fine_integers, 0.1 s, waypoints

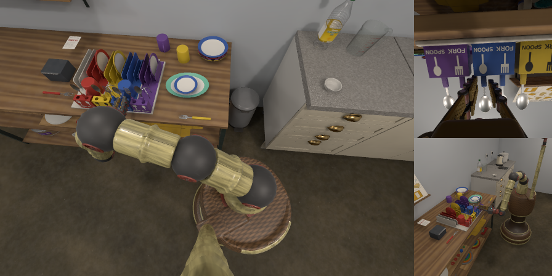R 688 334 105, 86 -51 -1, 51 86 0, 26. Base. Camera 32 171 833, 36 -18 -92, -43 -90 1
68766,33362,10528,4240,15349,-4145,2598,0,0,0

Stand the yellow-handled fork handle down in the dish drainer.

64412,33874,10850,5836,15836,-4367,2598,3,-16,0
